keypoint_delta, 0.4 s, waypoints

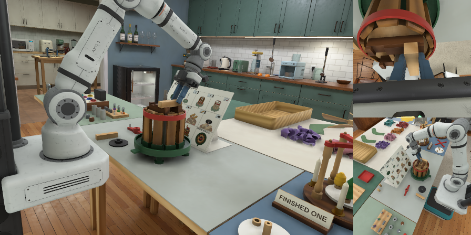R 13 189 964, -39 87 -30, 64 2 -77, 23. Base. Camera 428, 2 26 96, 100 -7 0

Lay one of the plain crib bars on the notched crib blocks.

R498506502509501490497499504 B500500500
